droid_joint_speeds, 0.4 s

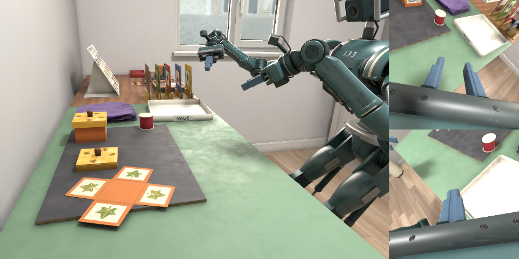R joints 72 31 -37 68 -83 83 -32, 615 -139 1007, 23 79 -56, 91 -39 -17, 0. L joints 47 53 -19 115 -105 72 10, 528 220 1004, 67 -53 -52, -56 -82 11, 35. Torso joints 267. Base. Camera 761 1066 1160, -8 -94 -34, -100 7 3

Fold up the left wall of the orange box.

[0.22, -0.24, -0.29, -0.38, -0.41, -0.14, 0.00, 1.00, 0.55, -0.62, -0.62, -0.50, -0.40, 0.28, 0.04, 0.68, 0.000, 0.000, 0.000, 0.000]
